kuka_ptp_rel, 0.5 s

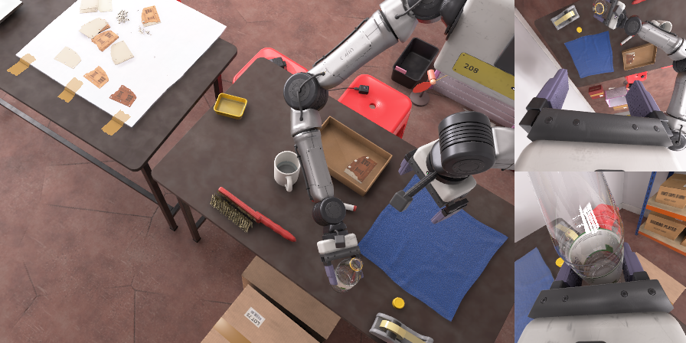R joints 48 31 -77 79 138 1 96, 624 -62 135, 64 72 -28, 75 -66 4, 60. L joints 122 6 -102 69 -57 94 30, 541 -30 580, 1 -1 -100, -51 -86 1, 94. Torso joints 406. Camera 991 -92 1359, -36 -24 -90, -56 83 0

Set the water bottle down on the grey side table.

R: PTP_REL {A1 -8.08, A2 -11.30, A3 14.93, A4 -15.24, A5 -3.91, A6 -12.78, A7 -8.97}
R: GRIP(56.6)
L: PTP_REL {A1 -0.01, A2 -0.05, A3 0.00, A4 -0.13, A5 -0.02, A6 0.03, A7 -0.06}
